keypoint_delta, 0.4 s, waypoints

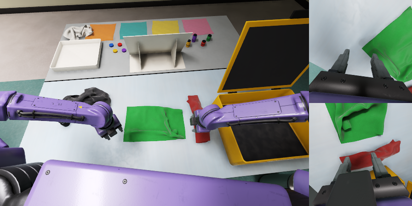R 202 650 252, -3 97 26, -4 -26 96, 56. L -196 650 205, 0 100 0, 81 0 58, 58. Base. Head 6 60. Camera 772, 0 87 50, 100 0 0

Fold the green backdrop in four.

R483499523508501489488503497 L520500500488500512509500488 B500500500 E500499
